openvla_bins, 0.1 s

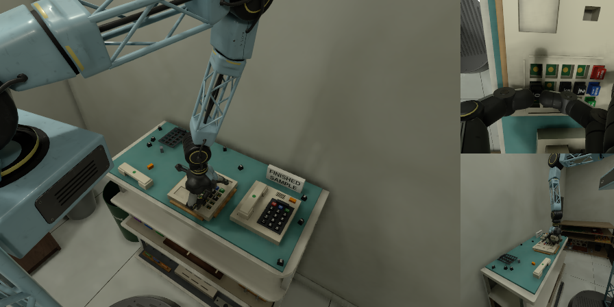R -103 177 1043, 0 70 71, 53 -61 59, 6, tips 0 -16 158, 30 114 166, 0 13 160, -30 115 164. Base. Camera 896, 3 -74 -68

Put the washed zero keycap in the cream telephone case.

129 128 129 128 128 128 0 128 128 128 128 128 128 128 128 128 128 128 128 128 128 128
